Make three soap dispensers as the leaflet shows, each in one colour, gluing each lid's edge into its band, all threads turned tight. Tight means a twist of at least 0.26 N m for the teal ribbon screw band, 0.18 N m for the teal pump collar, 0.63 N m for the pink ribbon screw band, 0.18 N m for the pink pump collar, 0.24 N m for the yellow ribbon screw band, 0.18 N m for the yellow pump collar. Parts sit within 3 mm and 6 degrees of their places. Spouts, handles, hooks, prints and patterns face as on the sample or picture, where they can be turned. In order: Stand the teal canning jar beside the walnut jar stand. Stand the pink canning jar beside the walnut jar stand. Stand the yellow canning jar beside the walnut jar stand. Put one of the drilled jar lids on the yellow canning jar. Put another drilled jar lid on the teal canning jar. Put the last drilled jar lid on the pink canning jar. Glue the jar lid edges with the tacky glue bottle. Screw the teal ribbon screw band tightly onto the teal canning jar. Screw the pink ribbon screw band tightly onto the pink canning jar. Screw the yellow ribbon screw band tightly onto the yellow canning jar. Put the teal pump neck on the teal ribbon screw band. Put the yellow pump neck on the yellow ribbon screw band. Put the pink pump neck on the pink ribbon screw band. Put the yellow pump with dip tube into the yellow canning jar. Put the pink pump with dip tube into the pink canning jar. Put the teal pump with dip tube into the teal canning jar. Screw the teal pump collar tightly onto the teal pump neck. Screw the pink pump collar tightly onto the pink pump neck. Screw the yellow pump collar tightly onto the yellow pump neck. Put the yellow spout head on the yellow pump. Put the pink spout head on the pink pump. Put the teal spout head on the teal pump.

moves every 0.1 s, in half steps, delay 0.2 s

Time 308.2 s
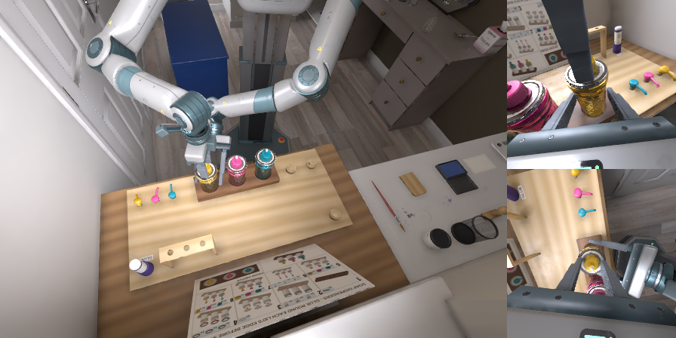C560 R467664342500600500506500600046e403604397 L466686339493553416400501508082e547612392

R492452502498492500500 L506474538
R481450498496486501500 L507464554
R458472492491470504500 L504456567
R434502485487454505500 L502456569
R406536481481436508500 L500462557
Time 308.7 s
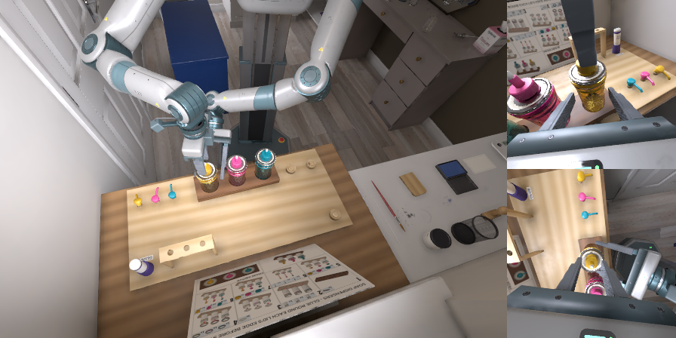C560 R465657342500600499499501600046e401601397 L467682345493553416400500508082e548612392

R389554476478422511500e420476559 L498472541
R376564474476414513500e418474568 L499482525
R372566471475412517500e422472569
R372566471476412521500
R372566471474412524500 L502498502
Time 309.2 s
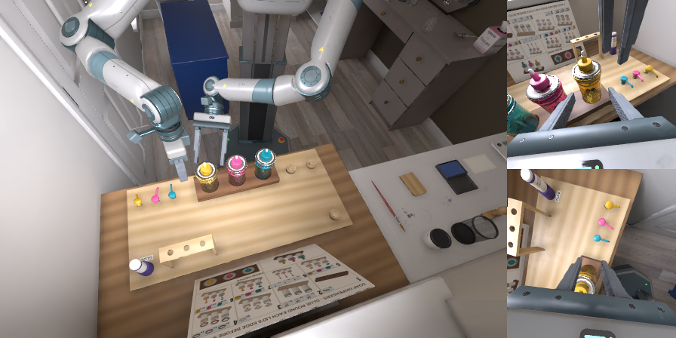C560 R445665337498599485454512588046e388597406 L466676354494553416400501508082e548611392

R372566473475412528500
R372564473475414530500
R381560476478420531500
R394552479480430531500
R421538484485446526500
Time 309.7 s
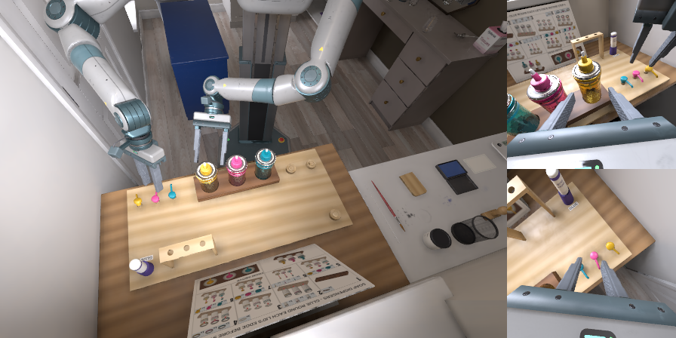C560 R419679331496594467410512543046e375592419 L466676354494553416400501508082e548611392

R445526491490464518500
R470512494494480511500
hold
hold
hold
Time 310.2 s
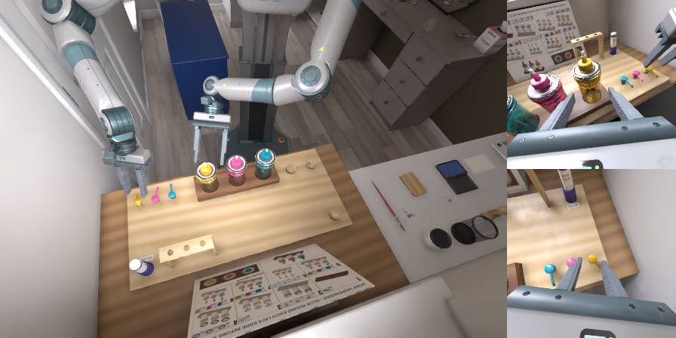C560 R405686328495590457401500513046e371590425 L466676354494553416400501508082e548611392

hold
R502508498500500500495
R501518494500498502500e511508485
R501534485e520516478
R500540482
R498538482
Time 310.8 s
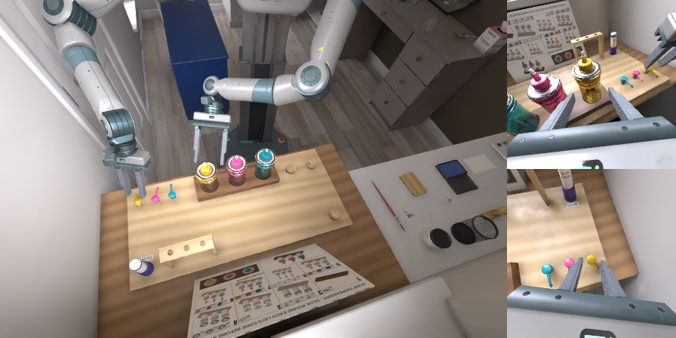C560 R405688327495590457401500512041e372591425 L466676354494553416400501508082e548611392

R499530486
hold
R504506497
R502500502
hold
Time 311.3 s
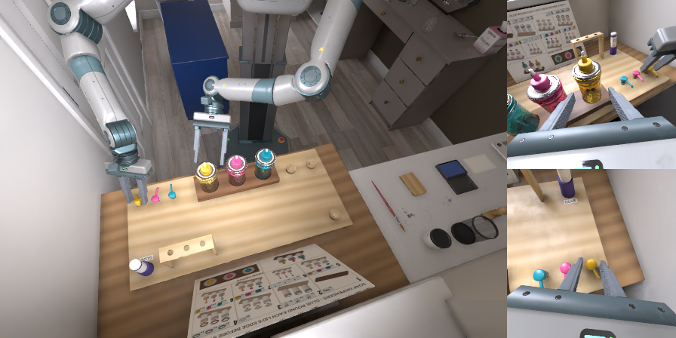C560 R404695324494590458401499511041e375595421 L466676354494553416400501508082e548611392

hold
R502496502500500500460
R502496502500500500460
R502496502500500500475
hold
hold
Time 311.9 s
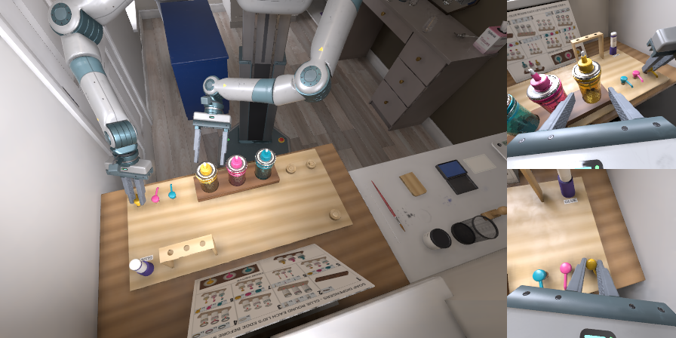C560 R404695324494590458401499511024e376595421 L466676354494553416400501508082e548611392

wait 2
R505484503
R511470504502500500500
R533450510506502499500
R561434518512504498500
R587422525518506496500
R604414530522506496500
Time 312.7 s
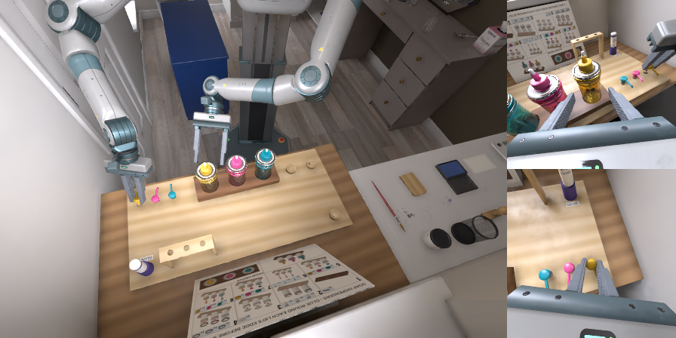C560 R407690324495591459401500512024e375593421 L466676354494553416400501508082e548611392

R613410532525506493500e522478448
R615408533525508493500
R615408533525508495500
R615408533525508495500
R615408533525508495500
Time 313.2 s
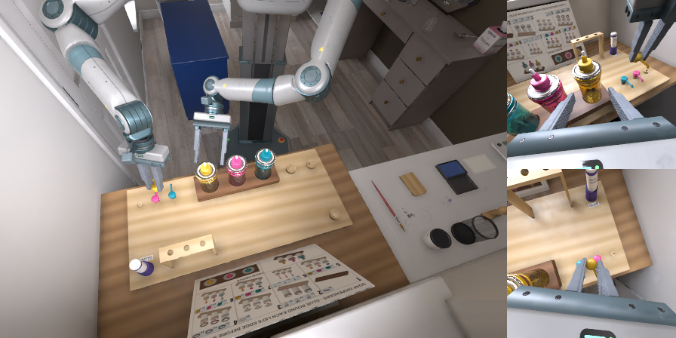C560 R427674330497596473401501517024e377589414 L466676354494553416400501508082e548612392

R615408533525508495500
R615408533525508495500e558482427
R611410532524508497500e562478426
R598422529522508498500
R581438524518506498500
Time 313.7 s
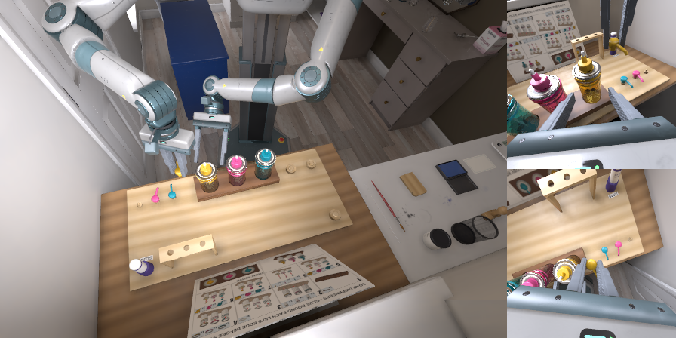C560 R449656336499599489403501522024e386587401 L466676354494553415400501508082e548612392

R555468517
R533492512508502498500
R516506507
hold
hold
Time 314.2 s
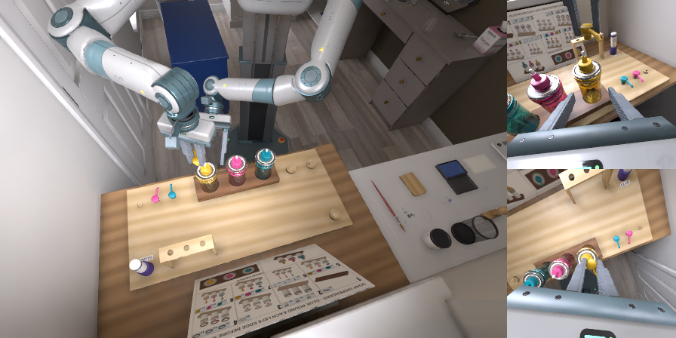C560 R463648339500600500403500526024e395584392 L466676354494553416400501508082e548611392

hold
hold
R510500508
R517502513500502500500
R522502518
R524502519
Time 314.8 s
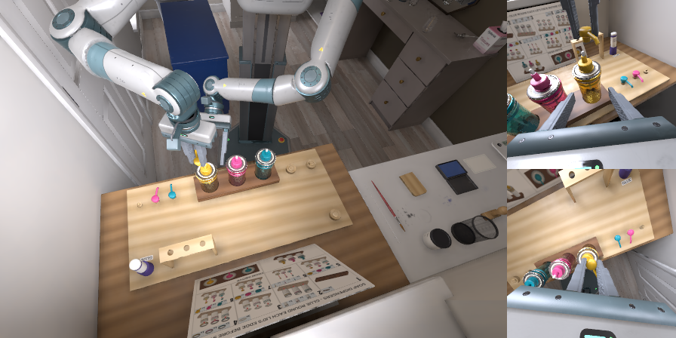C560 R463648340500600500403500526024e396585391 L466676354494553416400501508082e548611392

R517504515500502500500
R512506510
R505508505
R503508504
R502510502
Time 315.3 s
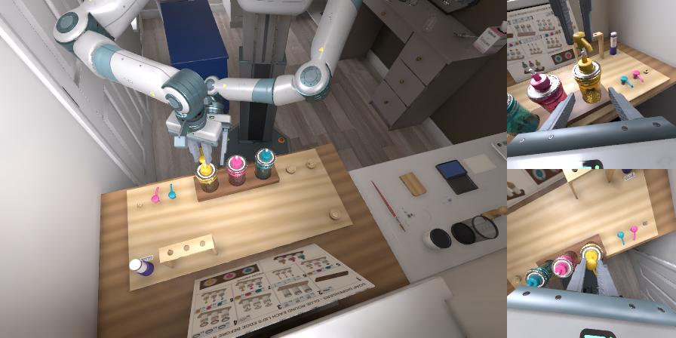C560 R466650342500600500404500527024e397586391 L466676354494553416400501508082e548611392

R502510502
R502512502
R503512504
hold
R501510504
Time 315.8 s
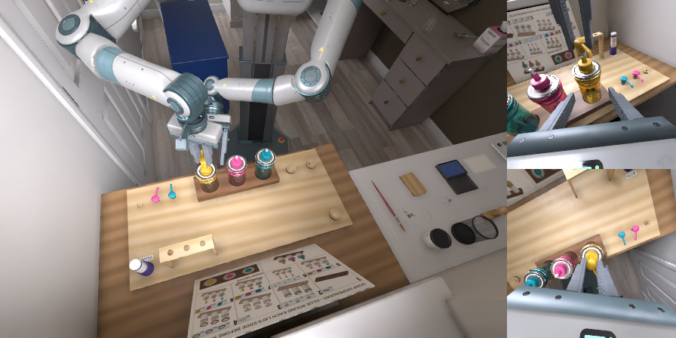C560 R467652342500600500404500527024e398587391 L466676354494553416400501508082e548611392

hold
hold
R500498502
R500488502
R496478499
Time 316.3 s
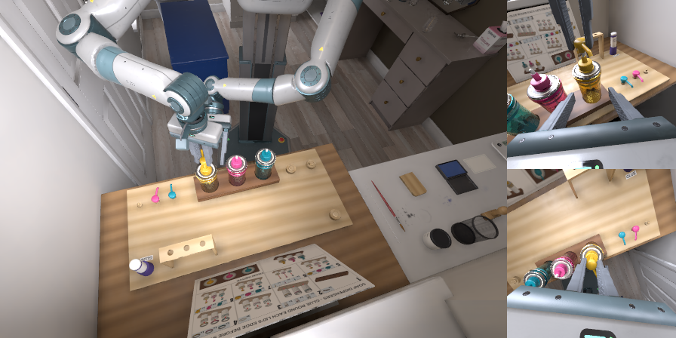C560 R467652342500600500404500527024e398588392 L466676355494553415400501508082e548611392

R491470494
R484474491
R481484488
R486492491
hold
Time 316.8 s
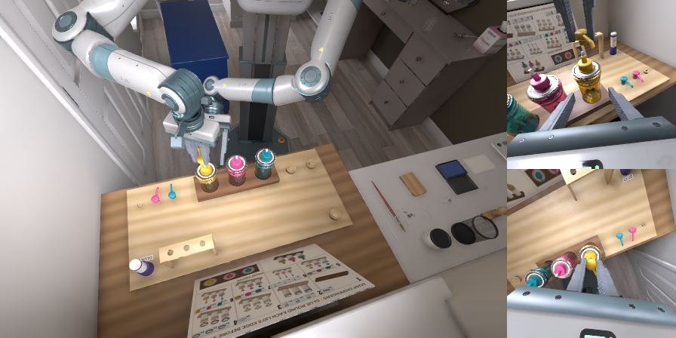C560 R465648341500600500404500527024e397586391 L466676354494553416400501508082e548611392

R498498498
hold
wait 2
R508500509
R515500513
R522502518
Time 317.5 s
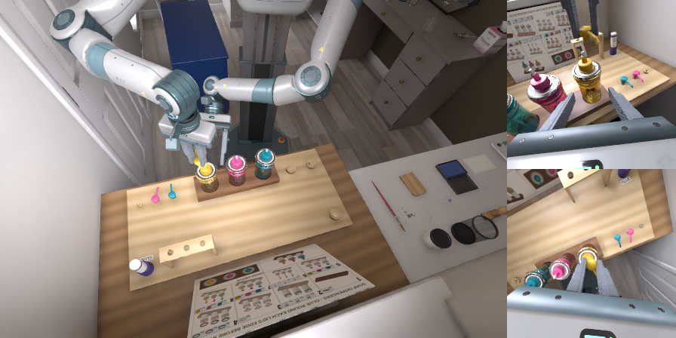C560 R463648340500600500404500527024e396585392 L466676354494553416400501508082e548611392

R524502517
R519504514500502500500
R512506510
R505508505
R503510504
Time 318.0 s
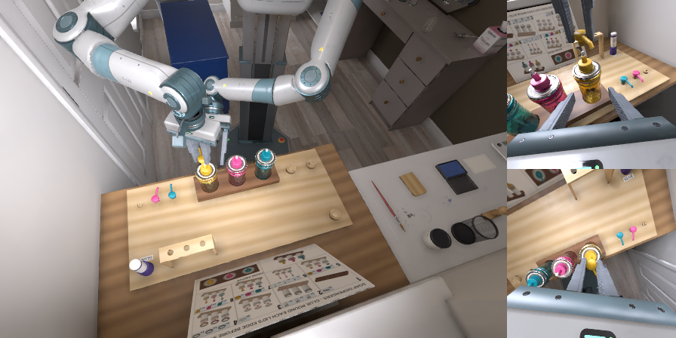C560 R466649342500600500404500527024e397586391 L466676354494553416400501508082e548611392

R500510502
R502510502
R502512502
R502512502
R501510504
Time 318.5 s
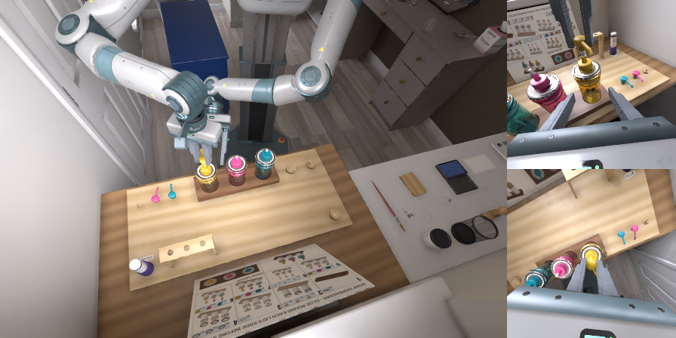C560 R466651342500600500404500528024e397588392 L466676354494553416400501508082e548611392

hold
hold
R502498502
hold
hold
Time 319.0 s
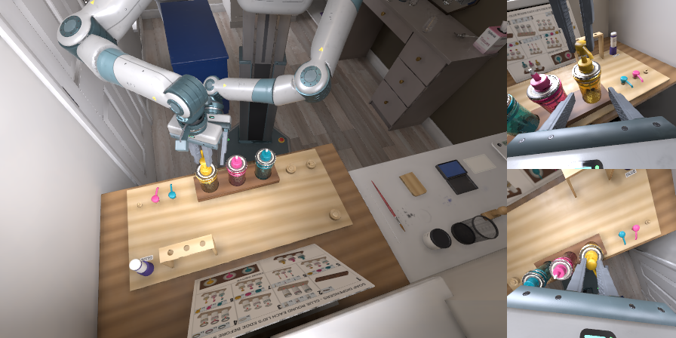C560 R466653342500600500404500528024e397589392 L466676354494553416400501508082e548611392

hold
R502504502
R502512502
R502520502
R502524502
R503530504
R503534504
hold
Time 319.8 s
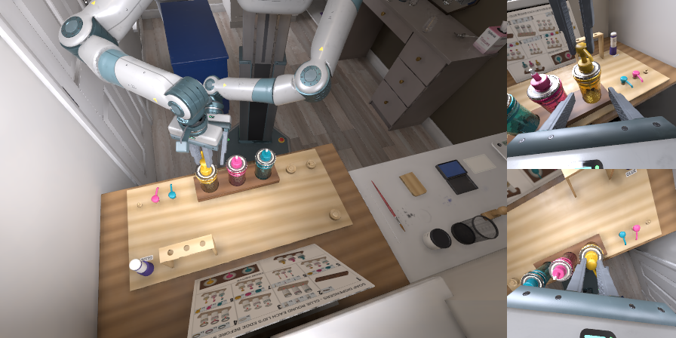C560 R466654342500600500404500528024e398589392 L466675355494553415400501508082e548611392

hold
R501524504
R501516504e498500500
R501504504
R501496504
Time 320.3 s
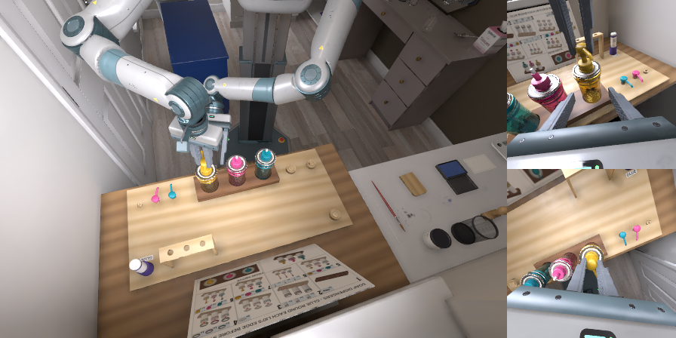C560 R467655342500600499404500528024e398590392 L466676355494553415400501508082e548611392

R501492504
R500488502
hold
hold
hold
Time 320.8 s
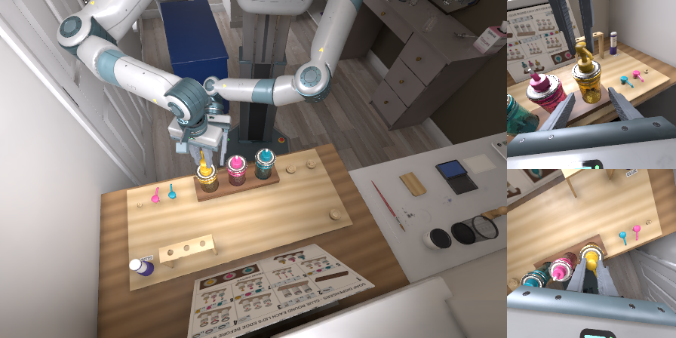C560 R466655342500600500404500528024e397588392 L466676354494553416400501508082e548612391

hold
hold
R502498502
R502500502
R503504504
R503504504
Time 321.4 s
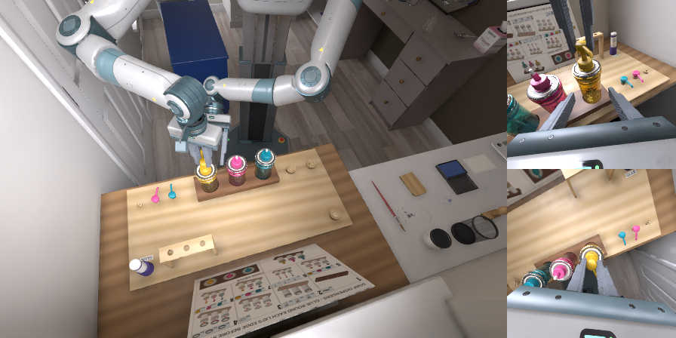C560 R466654342500600500404500528024e397588392 L466676354494553416400501508082e548612391

hold
hold
hold
R502498502498500500518
hold
hold
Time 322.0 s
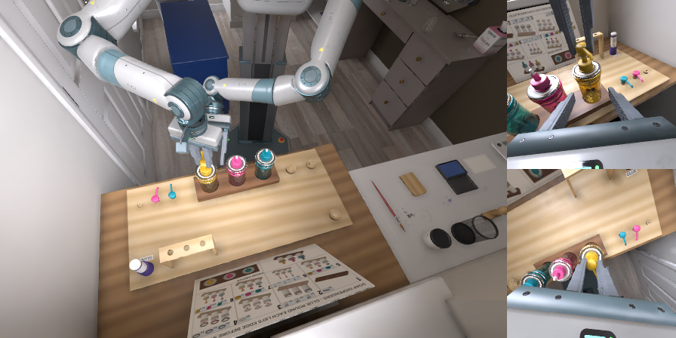C560 R466655342500600500404500528024e398588392 L466676354494553416400501508082e548612392

hold
R501496504
R501486504
R503472504
R502458502
R500452500500498500500
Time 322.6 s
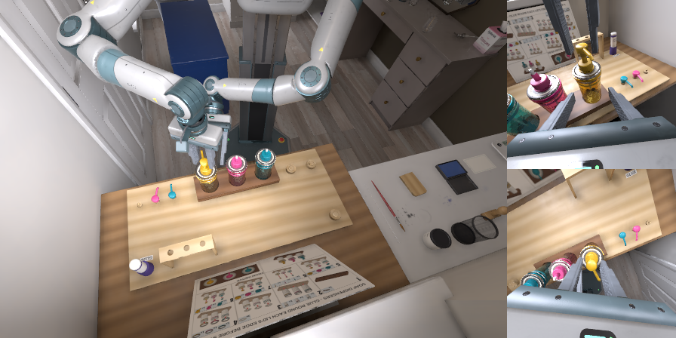C560 R466654342500600499404500528042e397588392 L466676354494553416400501508082e548612392

R489456496500496500500
R472466494500492502500
R441480484500490502500
R413490475500488500500
R389504468500486500500
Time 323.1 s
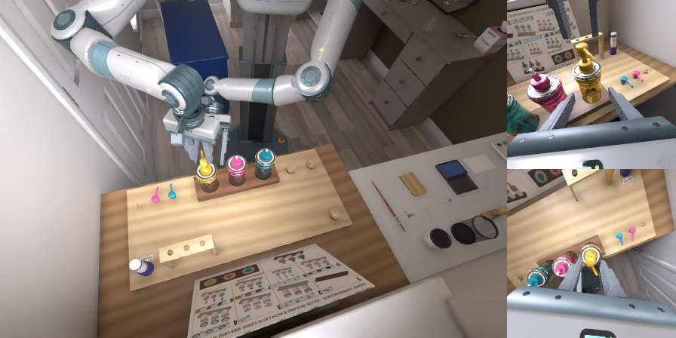C560 R465647341500600499404500526042e396585391 L466676354494553416400500508082e548612392

R380518463500484500500
R383542465500482500500
R393566467500482500500e472502530
R409590474500482502500
R422606477498482502500
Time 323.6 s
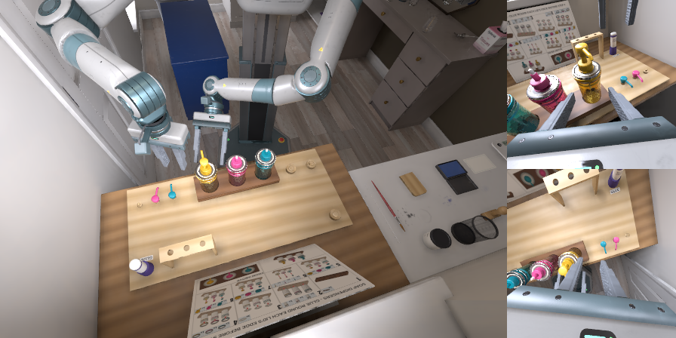C560 R444648335501600500401501517042e387582398 L466676355494553416400501508082e548612392

R431614482498484502500
R435618483498484500500
R439612484498484500500
R444604485498486500500
R459582488498488500500
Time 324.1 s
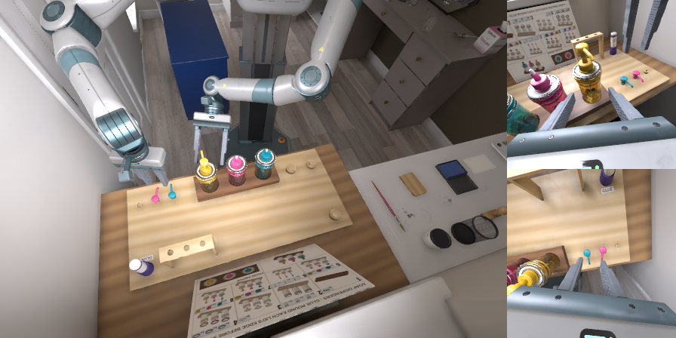C560 R428669330500600501400500505042e386587402 L466676354494553416400501508082e548611392

R472558492
R485530497
R494512499498498502500
hold
hold
